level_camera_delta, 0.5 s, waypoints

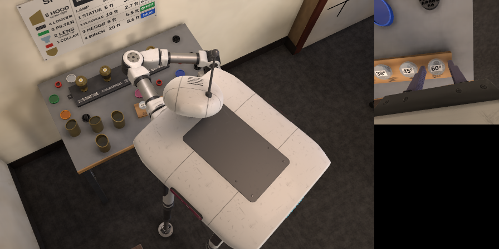R 181 1678 979, 0 100 -1, 89 1 46, 55. Base. Camera 1719, 4 91 41, 100 -5 0

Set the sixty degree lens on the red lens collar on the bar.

R500502500500500500479 B500500500
